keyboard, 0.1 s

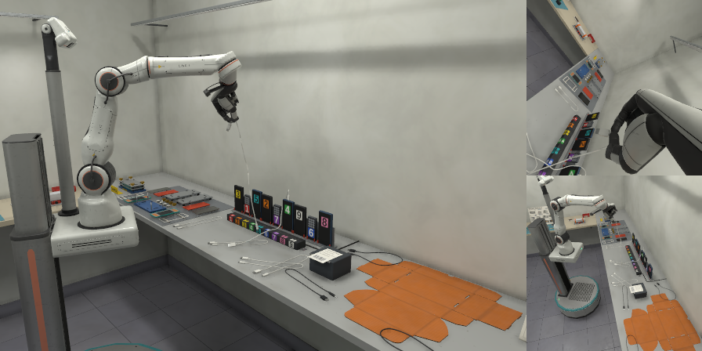R -133 203 1772, 34 89 31, -55 -7 83, 0, tips 24 56 155, 26 74 157, 10 64 90, -14 61 80, -31 60 72. Base. Camera 1538, 0 24 97, 100 1 0

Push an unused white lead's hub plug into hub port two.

> a22 f5 w19
